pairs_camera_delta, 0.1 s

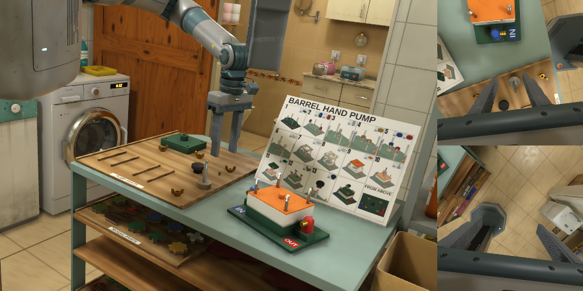R 39 -93 387, -12 94 32, -5 32 -95, 128. L 15 12 1170, -11 94 32, -72 14 -68, 58. Camera 530, 11 -94 -32

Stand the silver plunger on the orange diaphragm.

R: position x=+0 y=+0 z=+0 rotation rx=+0.0 ry=+0.1 rz=+0.0 | L: position x=-40 y=+0 z=+34 rotation rx=+0.1 ry=-1.2 rz=-0.4
